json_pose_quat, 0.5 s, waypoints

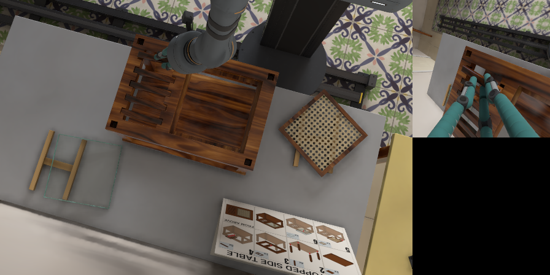R 394 -401 290, -8 -52 -85, -89 42 -17, 21. Base. Camera 735 -178 1350, -15 -4 -99, -27 96 0
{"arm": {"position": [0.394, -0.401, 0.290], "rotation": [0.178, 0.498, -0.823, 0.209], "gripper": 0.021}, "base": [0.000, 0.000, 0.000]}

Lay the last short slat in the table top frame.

{"arm": {"position": [0.395, -0.401, 0.277], "rotation": [0.177, 0.500, -0.822, 0.207], "gripper": 0.000}}
